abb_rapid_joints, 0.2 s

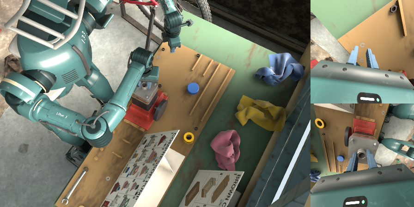R joints 99 2 -88 96 -81 92 -18, 352 82 233, 0 0 -100, -93 -38 0, 26. L joints 93 87 -116 123 77 -70 82, 318 380 59, 0 0 -100, 69 -72 0, 25. Torso joints 385. Base. Camera 750 -527 1696, -20 35 -91, 87 48 -1
T_ROB_R: MoveAbsJ [99.2,1.6,-87.8,96.0,-80.7,91.6,-17.5], vmax, fine, tool0;
T_ROB_R: g_MoveTo 25.6;
T_ROB_L: MoveAbsJ [92.8,86.9,-116.2,122.6,77.1,-70.5,81.9], vmax, fine, tool0;
T_ROB_L: g_MoveTo 25.1;
Set_torso [384.9];
Set_base [0.0,0.0,0.0];

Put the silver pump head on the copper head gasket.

T_ROB_R: MoveAbsJ [98.7,1.6,-88.2,96.2,-81.3,91.1,-17.5], vmax, fine, tool0;
T_ROB_R: g_MoveTo 0.4;
Set_base [-0.1,0.0,0.0];
